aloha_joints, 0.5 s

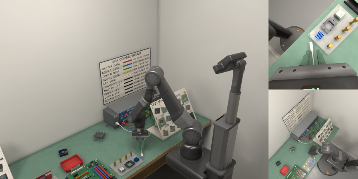R joints -30 42 106 28 43 -132, 356 187 62, -26 22 -94, 65 76 0, 24. Torso joints 536. Base. Camera -664 1061 1189, 69 -57 -44, -65 -76 -4
[-0.523, 0.730, 1.846, 0.485, 0.750, -2.299, 0.22, 0.536, 0.000, 0.000, 0.000]

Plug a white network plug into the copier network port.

[-0.530, 0.733, 1.854, 0.479, 0.753, -2.348, 0.22, 0.536, 0.000, 0.000, 0.000]
